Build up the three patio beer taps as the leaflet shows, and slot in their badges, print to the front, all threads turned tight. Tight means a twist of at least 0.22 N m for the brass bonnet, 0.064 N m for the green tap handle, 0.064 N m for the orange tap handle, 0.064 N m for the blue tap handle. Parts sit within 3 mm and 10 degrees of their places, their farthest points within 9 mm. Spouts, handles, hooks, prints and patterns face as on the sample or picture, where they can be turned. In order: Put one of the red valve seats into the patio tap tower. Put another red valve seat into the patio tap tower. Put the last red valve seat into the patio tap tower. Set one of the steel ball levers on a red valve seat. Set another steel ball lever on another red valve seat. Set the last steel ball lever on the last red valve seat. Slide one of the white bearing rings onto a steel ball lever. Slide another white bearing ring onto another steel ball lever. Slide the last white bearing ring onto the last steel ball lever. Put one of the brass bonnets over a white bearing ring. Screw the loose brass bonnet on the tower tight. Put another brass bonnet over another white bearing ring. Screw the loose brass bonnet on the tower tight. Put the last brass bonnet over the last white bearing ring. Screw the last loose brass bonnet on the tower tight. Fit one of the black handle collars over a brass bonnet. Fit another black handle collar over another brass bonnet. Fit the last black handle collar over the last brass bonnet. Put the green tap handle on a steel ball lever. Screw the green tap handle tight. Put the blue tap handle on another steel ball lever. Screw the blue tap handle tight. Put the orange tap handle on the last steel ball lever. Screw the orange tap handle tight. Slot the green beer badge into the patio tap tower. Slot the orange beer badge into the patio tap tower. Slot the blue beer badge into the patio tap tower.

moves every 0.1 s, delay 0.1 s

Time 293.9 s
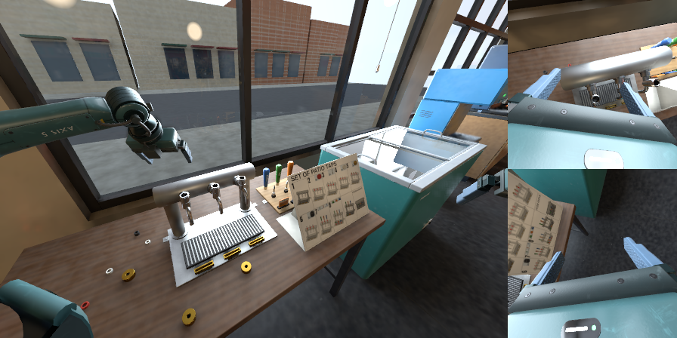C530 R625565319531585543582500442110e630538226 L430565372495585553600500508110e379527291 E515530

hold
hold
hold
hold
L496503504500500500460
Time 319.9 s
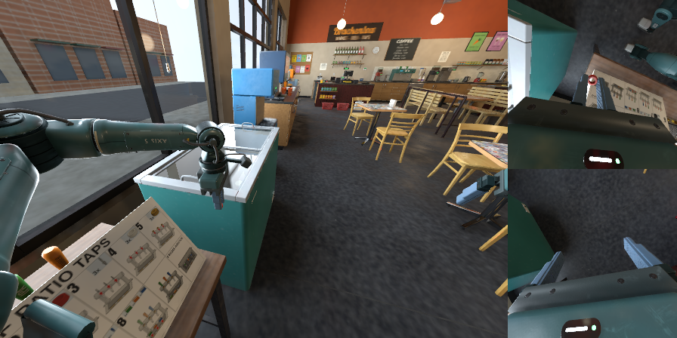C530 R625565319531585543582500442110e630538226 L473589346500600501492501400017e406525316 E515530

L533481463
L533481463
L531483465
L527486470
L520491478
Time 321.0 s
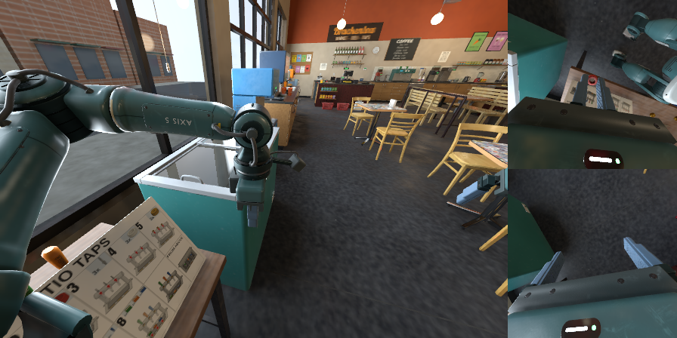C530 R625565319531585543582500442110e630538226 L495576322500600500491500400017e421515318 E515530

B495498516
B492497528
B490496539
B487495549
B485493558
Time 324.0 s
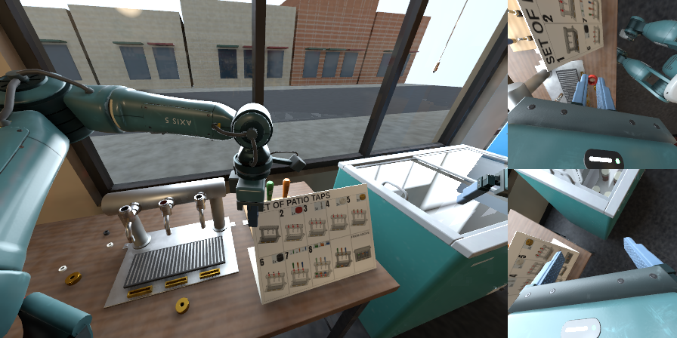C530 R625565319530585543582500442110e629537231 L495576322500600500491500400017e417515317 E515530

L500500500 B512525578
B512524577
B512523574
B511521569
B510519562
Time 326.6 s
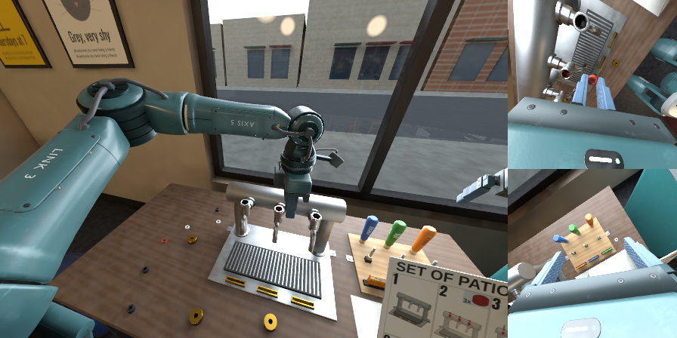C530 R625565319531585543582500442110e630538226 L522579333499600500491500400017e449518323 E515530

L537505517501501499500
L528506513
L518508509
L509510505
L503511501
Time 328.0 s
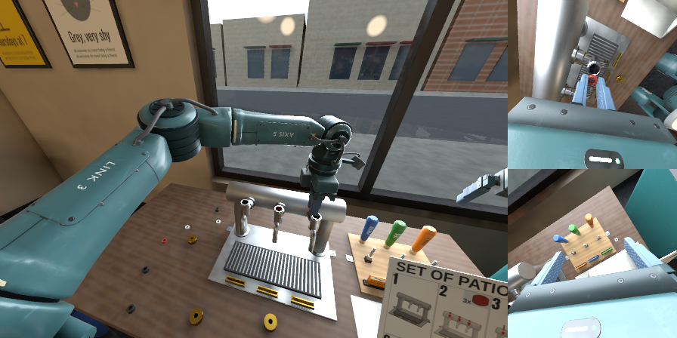C530 R625565319531585543582500442110e630538226 L536585339500600501490501400017e463524322 E515530

L509501499
L508501499
L505503499
L502505500
L500505500
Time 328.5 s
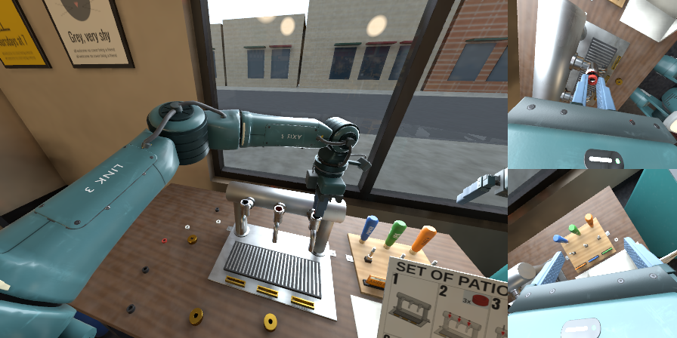C530 R625565319531585543582500442110e630538226 L539586338500600501490501400017e466525322 E515530

L500505500
hold
hold
hold
L499500499
L499501499
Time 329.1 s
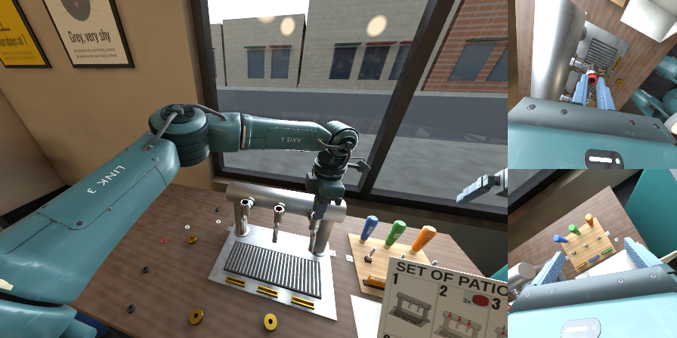C530 R625565319531585543582500442110e630538226 L539588338500600501490501400017e466526322 E515530

L500502500
L500502500
L500503500
L500503500
L500503500
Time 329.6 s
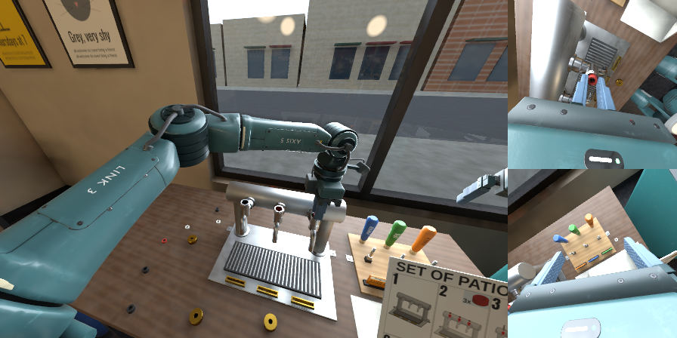C530 R625565319531585543582500442110e630538226 L539589338500600501490501400017e466526322 E515530

Le502497499
hold
hold
L500500500500500500509
hold
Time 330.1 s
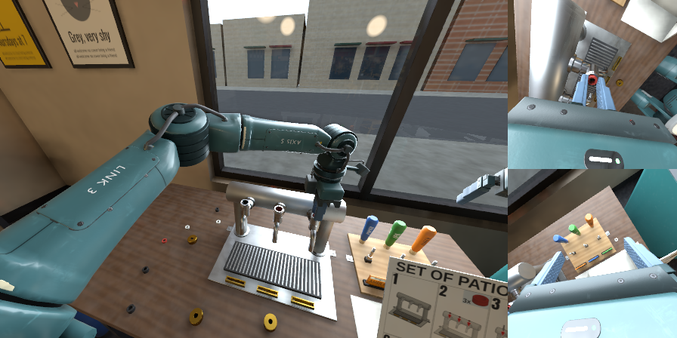C530 R625565319531585543582500442110e630538226 L539589338500600501490501400017e466526322 E515530

hold
L500500500500500500509
hold
L500500500500500500509
hold
hold
L500500500500500500530
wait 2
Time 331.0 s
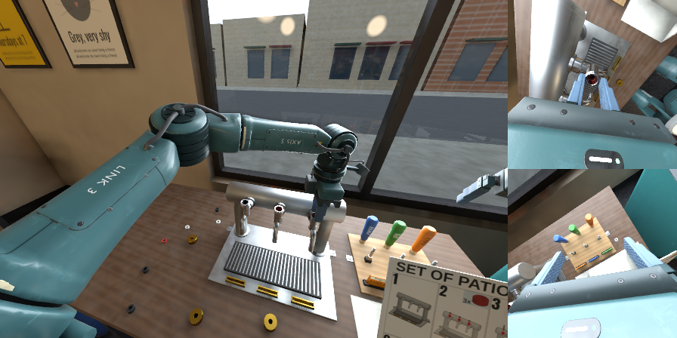C530 R625565319531585543582500442110e630538226 L539589338500600501490501400035e466526322 E515530

hold
hold
hold
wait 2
L500493500
L499486500500500500503
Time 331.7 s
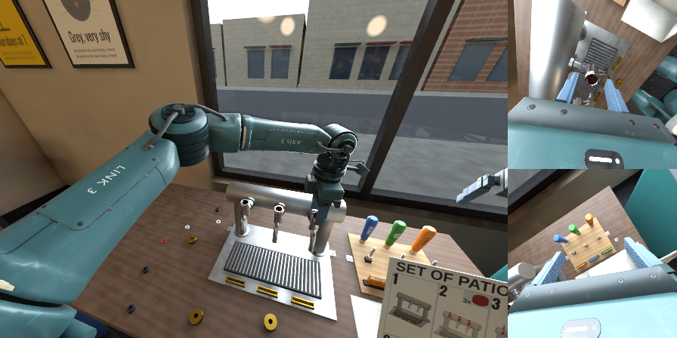C530 R625565319531585543582500442110e630538225 L539588338500600501490501400048e466525321 E515530

L492482501
L481482503
L466484506
L454489508
L448495509
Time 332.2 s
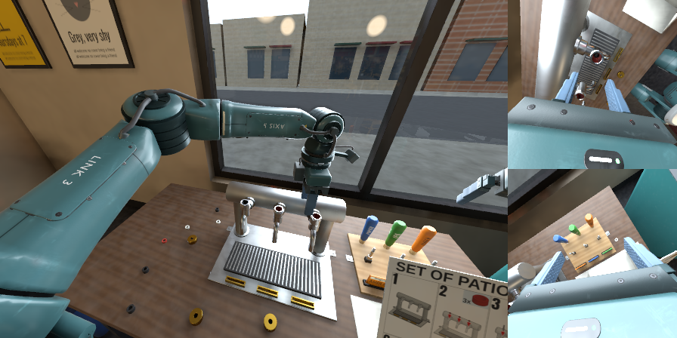C530 R625565319530585543582500442110e630538226 L526580340500600501490501400051e452520323 E515530

L446499509
L445503509
L445507509499500501500e451500495
L446510509e454504493
L447511509e454508491
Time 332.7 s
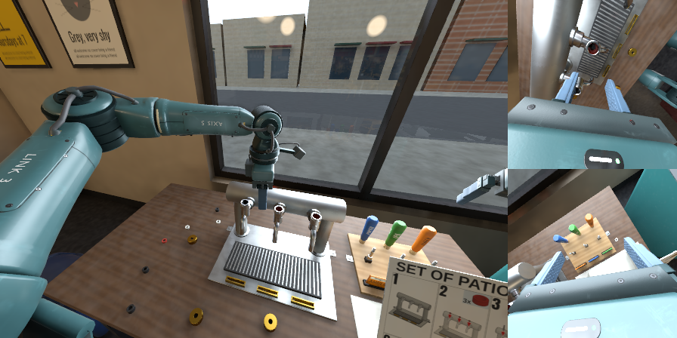C530 R625565319530585543582500442110e630538226 L496582345500600500490501400051e425520322 E515530

L447514509
L448516509
L448519509
L449521509
L450523509
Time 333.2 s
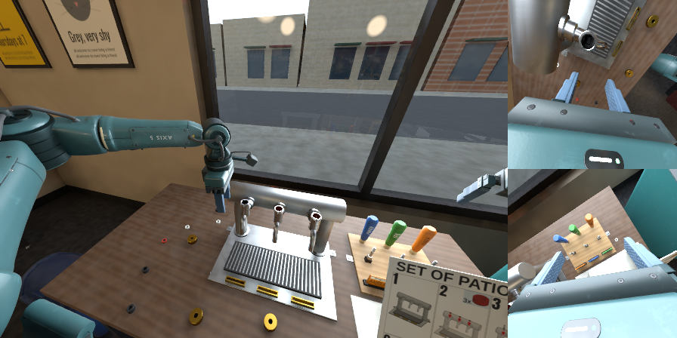C530 R625565319530585543582500442110e630537226 L468591350500600500490500400051e402528315 E515530

L451524509e470513482
L452526510e473513482
L453527510e475515482
L453529509e479513483
L454531509
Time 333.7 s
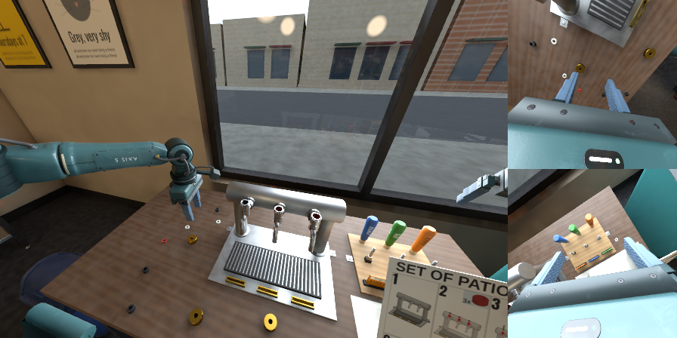C530 R625565319531585543582500442110e630538225 L442606355500600500490500400051e388536305 E515530

L456532509501500501500
L457533509
L458535509
L459537509
L462538509
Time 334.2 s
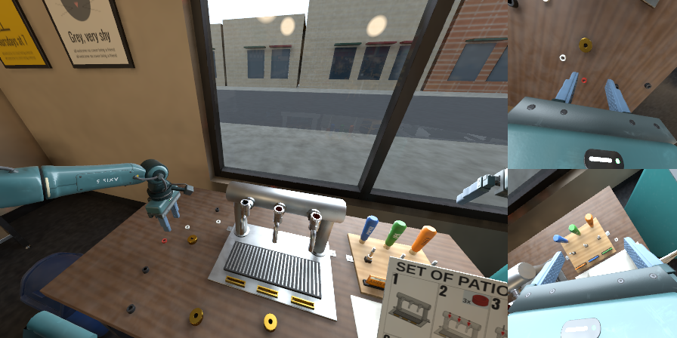C530 R625565319531585543582500442110e630538226 L419625359500600500490500400051e382543299 E515530

L464540509500500500500
L470541508
L478539506
L489530503
L497519501e507504508
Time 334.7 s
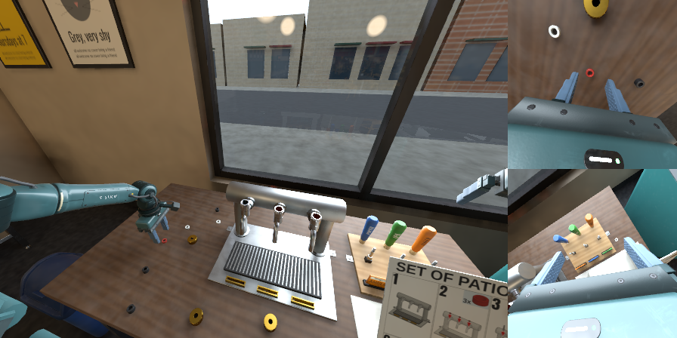C530 R625565319531585543582500442110e630538225 L405645363500600500490500400051e384550302 E515530

L500509500e504499504
Le501499501
L500500500
hold
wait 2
L501501502500500500483
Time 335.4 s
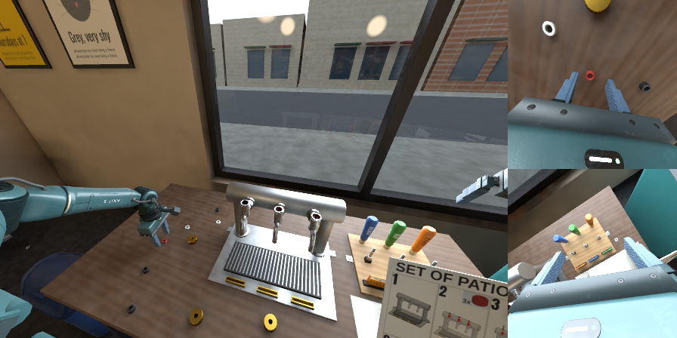C530 R625565319531585543582500442110e630538225 L405648363500600501491501400051e386551304 E515530

L501503504
L500507503
L500511501
L500511500
L500509500
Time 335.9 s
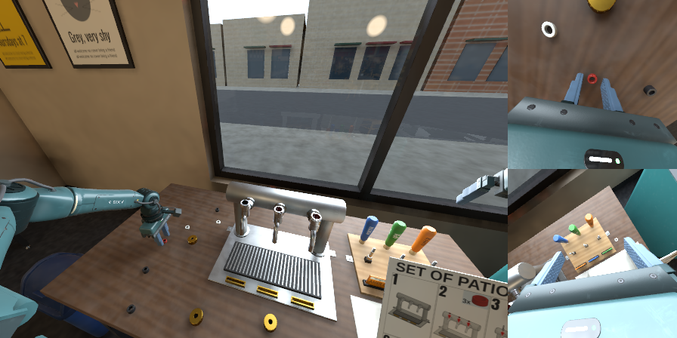C530 R625565319531585543582500442110e630538225 L405652364500600500491500400034e388553305 E515530

L500507500
L500505500
L500503500
hold
hold
L500499500
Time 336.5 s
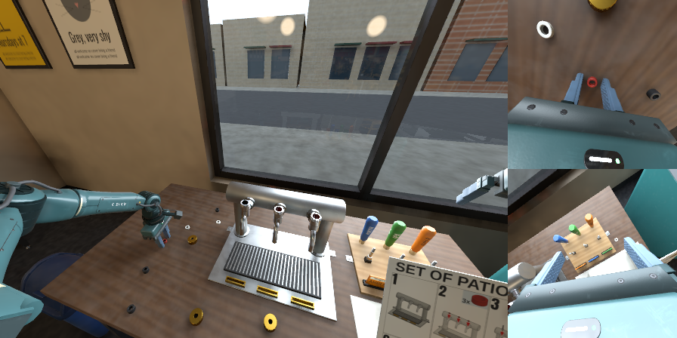C530 R625565319531585543582500442110e630538226 L405653364500600500491500400034e388554306 E515530

L500496500
L499495500
hold
hold
L500500500500500500466
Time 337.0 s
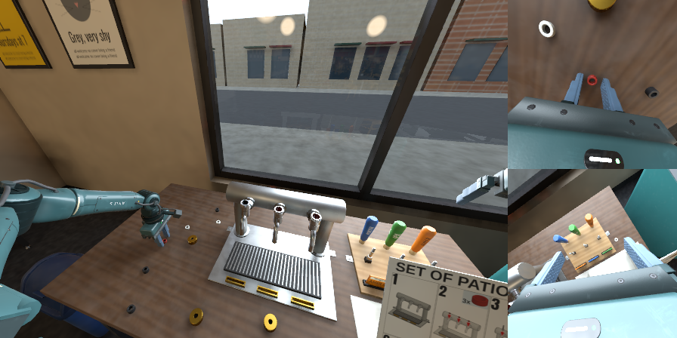C530 R625565319531585543582500442110e630538225 L405652364500600501491501400034e388553306 E515530

hold
hold
hold
hold
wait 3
L501494500
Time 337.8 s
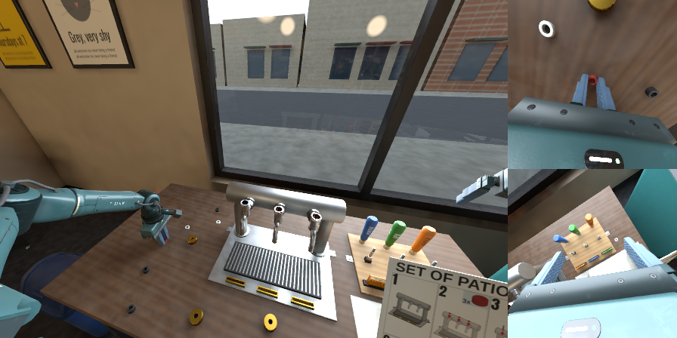C530 R625565319531585543582500442110e630538225 L405652364500600501491500400017e388553305 E515530

L502486500
L508477500
L517472499
L530469498
L540468497
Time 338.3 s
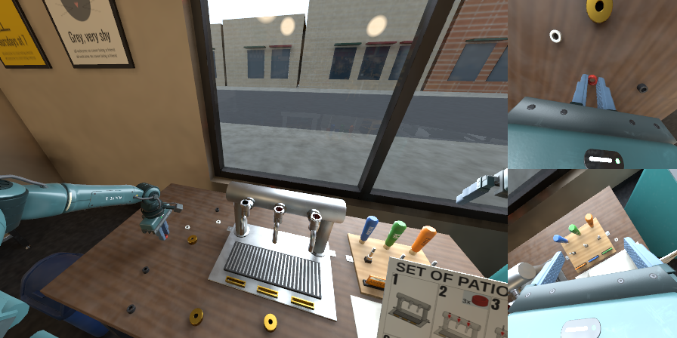C530 R625565319531585543582500442110e630538225 L410641364500600501491501400017e386548304 E515530

L544469495
L545469494
L544468494e510486509
L543467494e512483510
L542466494
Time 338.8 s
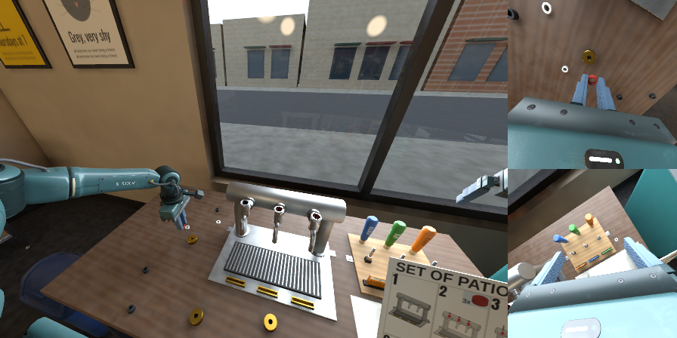C530 R625565319531585543582500442110e630538226 L434624361500600501490501400017e390540308 E515530

L542466494
L541465493
L540464493
L540464493
L541465493
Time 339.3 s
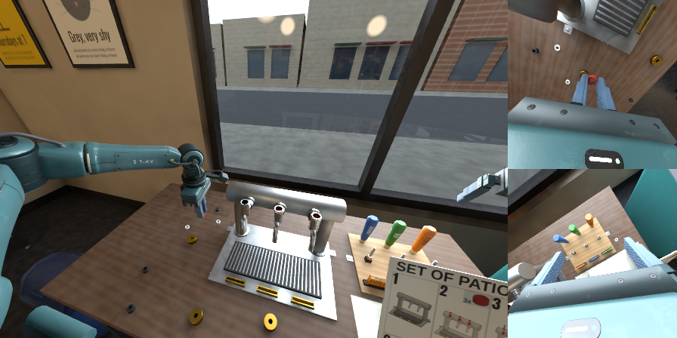C530 R625565319531585543582500442110e630537226 L456604358499600501490500400017e399532314 E515530

L541465493e525480511
L541466493e527480510
L540468493e528482509
L537472493
L530481495
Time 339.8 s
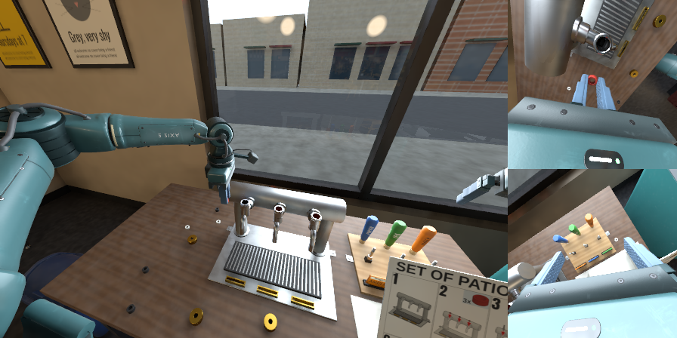C530 R625565319531585543582500442110e630538226 L478586354499600500490500400017e414523319 E515530

L521491497500500499500
L510502498
L503509499
hold
L500503501
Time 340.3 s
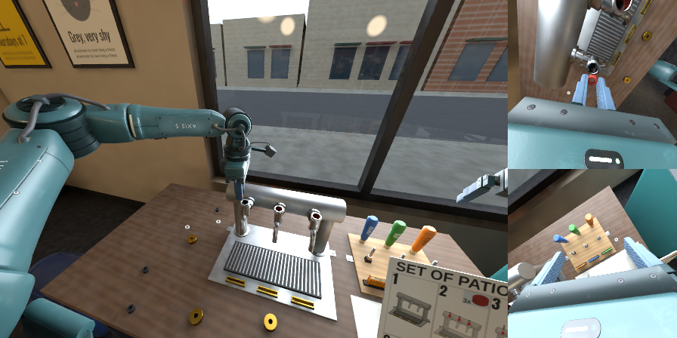C530 R625565319531585543582500442110e630538226 L485585352500600500490500400017e418523321 E515530

hold
hold
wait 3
L503500499
L507501499
L509501499
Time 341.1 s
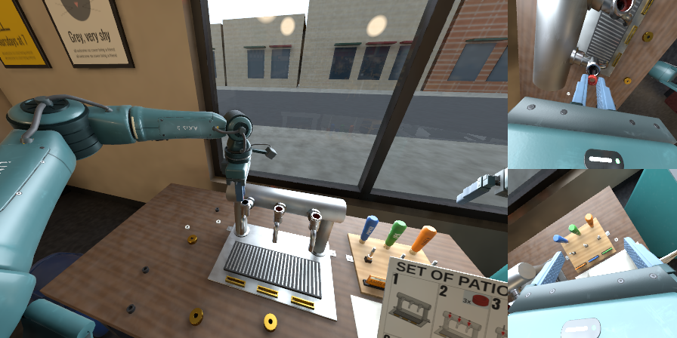C530 R625565319531585543582500442110e630538226 L487585352500600500490500400017e419523321 E515530

L508501500
L504503500
L501505500
L500505500
L500504500
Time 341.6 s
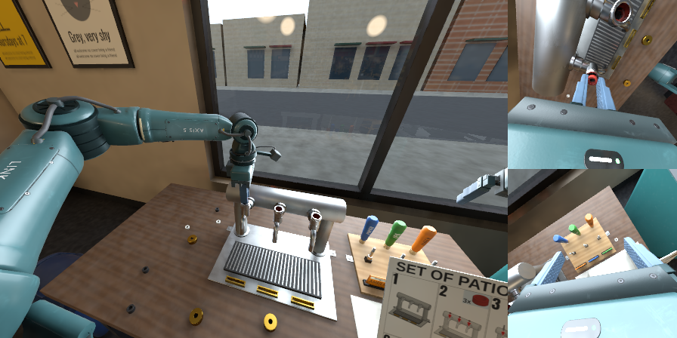C530 R625565319531585543582500442110e630538226 L489587352500600500490500400017e421524322 E515530

hold
L500501500
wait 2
L500501500
hold
L500502500
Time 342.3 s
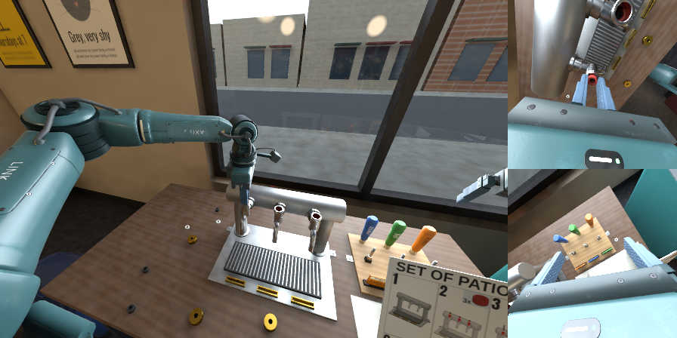C530 R625565319531585543582500442110e630538226 L489588352500600500490500400017e421524322 E515530

L500503500
L500504500
L500503500
L500503500
L500501500
